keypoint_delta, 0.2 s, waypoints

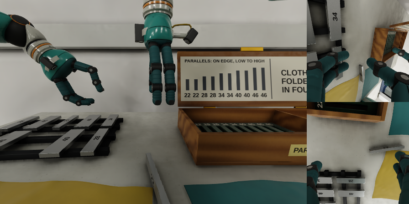R 7 36 285, -1 100 0, 14 0 -99, 126, tips 0 -75 145, 12 74 147, -12 74 146. L -173 54 361, 72 69 3, 69 -72 4, 31, tips 0 25 145, 12 -24 147, -12 -24 146. Base. Head 0 12. Camera 183, 0 21 98, 100 0 0

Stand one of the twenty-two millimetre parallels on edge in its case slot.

R501514477494500499506500501t500501500i500500500m500500500 L493494510479530501469518499t500500500i500500500m500500500 B500500500 E501500
